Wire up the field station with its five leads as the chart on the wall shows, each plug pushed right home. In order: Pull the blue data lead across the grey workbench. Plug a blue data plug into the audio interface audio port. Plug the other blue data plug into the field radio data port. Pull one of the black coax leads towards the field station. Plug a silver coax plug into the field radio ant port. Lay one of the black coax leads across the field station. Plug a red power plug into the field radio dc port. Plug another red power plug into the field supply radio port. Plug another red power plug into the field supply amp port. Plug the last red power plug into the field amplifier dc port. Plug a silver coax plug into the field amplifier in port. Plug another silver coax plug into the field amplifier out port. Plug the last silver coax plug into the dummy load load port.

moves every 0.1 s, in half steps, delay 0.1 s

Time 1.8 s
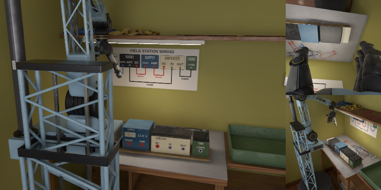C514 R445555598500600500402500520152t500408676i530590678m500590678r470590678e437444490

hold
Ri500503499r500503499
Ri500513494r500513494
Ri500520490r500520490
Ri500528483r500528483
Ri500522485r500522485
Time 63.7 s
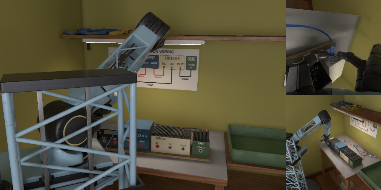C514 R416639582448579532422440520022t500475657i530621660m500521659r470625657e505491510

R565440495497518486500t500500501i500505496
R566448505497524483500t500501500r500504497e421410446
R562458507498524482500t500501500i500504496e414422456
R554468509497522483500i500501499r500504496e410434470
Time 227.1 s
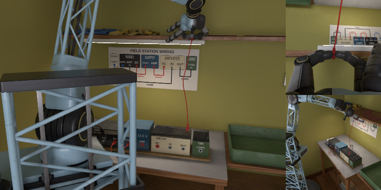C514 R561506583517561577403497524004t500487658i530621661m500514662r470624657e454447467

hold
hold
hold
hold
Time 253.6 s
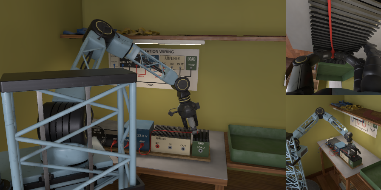C514 R567627569531595500503499600005t500483658i530596675m500512660r470599675e448504544

Rr500497501
Rr500497501
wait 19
Rt500511493m500482489
hold
Rt500512493
hold
hold
hold
hold
hold
hold
Ri500515492r500515492
Ri500522487r500522487
Ri500521487r500521487
Ri500518487r500518487
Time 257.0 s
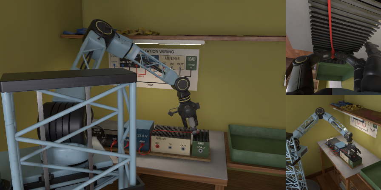C514 R567627569531595500503499600005t500483658i530610668m500512660r470611667e448504544

Ri500512490r500512490
Ri500508493r500508493
hold
hold
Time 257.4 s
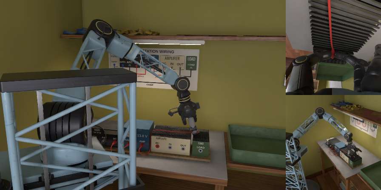C514 R567627569531595500503499600005t500483658i530624657m500512660r470624657e448504544

hold
R499484497
R498466492502500501500
R488444468504496501500
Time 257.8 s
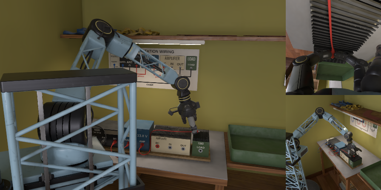C514 R567625569531595500503499600005t500483658i530626656m500512661r470626655e448503544

R477434440507490500500
R467452416510484499500e485414435
R464480402509482501500e482438450
R460500407509480501500e491450456
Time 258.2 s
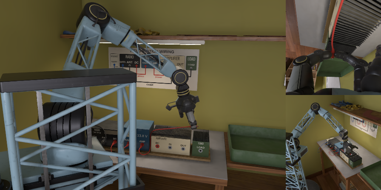C514 R561614555531595509494492599005t500484658i530626655m500512661r470626655e445488533

R459504420511478502500e513440439
R458506425509476504500
R456510435511474505500
R450514448514472507500
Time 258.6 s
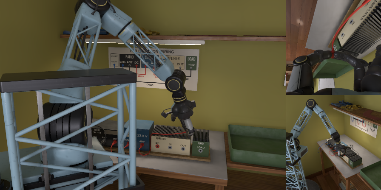C514 R550616537526594524474482595005t500484658i530626655m500512661r470626655e450470514

R444514454515468510500
R437518457517462511500
R433522461517458514500
R428526467520454518500
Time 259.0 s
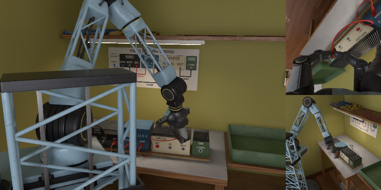C514 R538619529513591539455470584005t500484658i530626655m500512661r470626655e459464504

R427532473520452520500
R433540492518448524500
R441546514517446525500
R454554537515446529500
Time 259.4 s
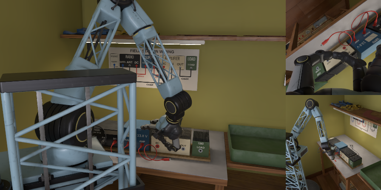C514 R522626526484585551434453558000t500488656i530626655m500505657r470626655e472468504

R465558554512448529500
R480540542507466519500
R492516516502488508500
hold
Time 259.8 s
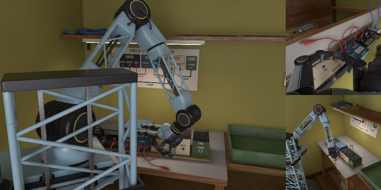C514 R516635535457577548428439533000t500488656i530626655m500505657r470626655e486483516

hold
hold
hold
R500500500500498500500t500502499i500499501m500493496r500499502
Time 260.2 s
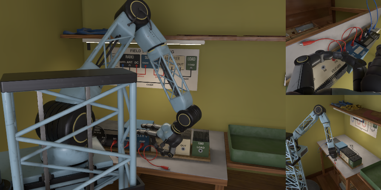C514 R515635534456576548429438533000t500488656i530626655m500505657r470626655e487484516

R504500498498492496500t500494502m500510503
R506500494497482493500t500491502m500514503
R509502489495464485500t500488502m500517503
R516504487493448478500t500489501m500513501
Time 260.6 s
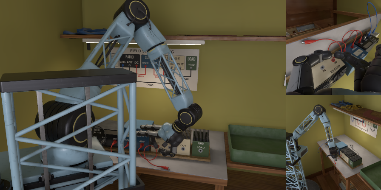C514 R516635533455578542423442527009t500482657i530625656m500515659r470625657e486484517

R519504486493438474500
R521504483497432472500t500496500m500503500
R522504481500430471500t500499500
R521504483503432471500
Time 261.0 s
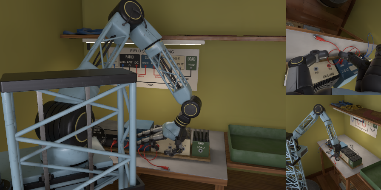C514 R521637529458589516410461481027t500474657i530625656m500524660r470625657e479484520

R519512486508432469500m500499500
R517522489511432472500
R512534496512434474500
R508544503514438478500
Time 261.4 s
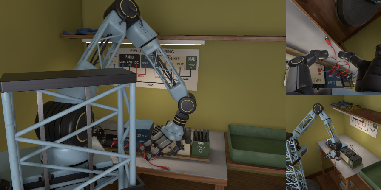C514 R525640526470595506422479441027t500474658i530625656m500524660r470625657e476482520

R504546505515450481500
R504540505512462486500e525502490
R502526504508474491500e523502491
R501514503506484494500
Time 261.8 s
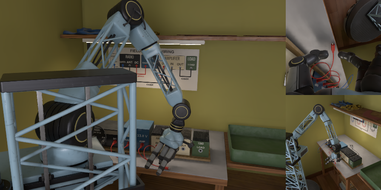C514 R526650527479598507448495414026t500474658i530625656m500523660r470625657e481484519

R500506500
hold
R500500500500500500500
hold
R498500499
R497504498
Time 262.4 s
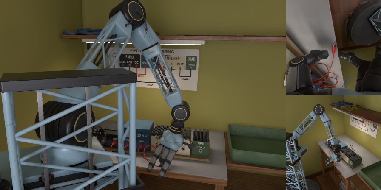C514 R526651527480598507451496413026t500474658i530625656m500523660r470625657e482484519

R498508496
R499510494
R501510496
R499510497
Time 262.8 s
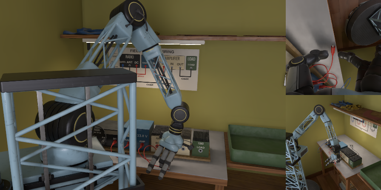C514 R526653526480598507451496413026t500474658i530625656m500523660r470625657e483485519

R500510500
R500512500
R500512500
R500510500
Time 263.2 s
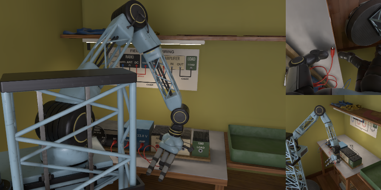C514 R526655526480598507451496413026t500474658i530625656m500523660r470625657e484486520

R500510500
R498512499
R498512499
R498498499
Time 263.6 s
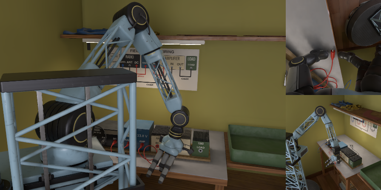C514 R526657526480598507451497413026t500474657i530625656m500523660r470625657e486487521

Rt500500502
hold
hold
hold
